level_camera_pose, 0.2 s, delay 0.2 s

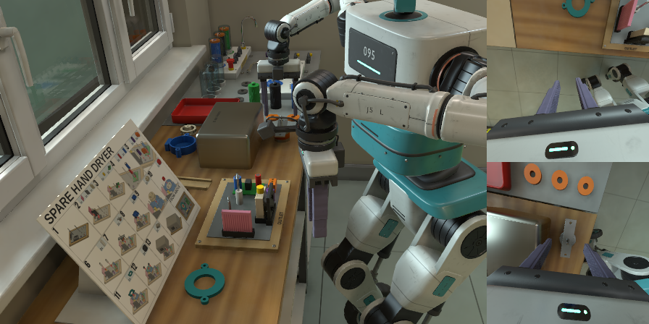R 70 664 1472, 0 100 -1, 99 0 -14, 82. L 95 566 747, 0 100 0, -4 0 100, 40. Base. Camera 764, -4 50 87, 100 8 0
R518666618500600499599500486082 L524642437500600500496500600040 B500500500

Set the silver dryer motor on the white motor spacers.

R518672618500600500599500486082
